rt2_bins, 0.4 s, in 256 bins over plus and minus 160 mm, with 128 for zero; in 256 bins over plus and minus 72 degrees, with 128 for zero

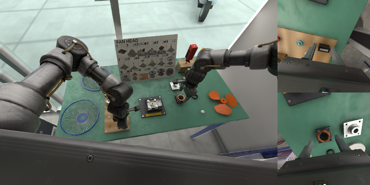R 521 -232 70, 0 0 -100, 97 26 0, 72. L 315 117 32, 0 0 -100, -97 -26 0, 50. Camera 119 8 695, 53 6 -85, 11 -99 0

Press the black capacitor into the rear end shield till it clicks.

0 128 128 128 128 128 128 88 127 128 128 128 128 128 198
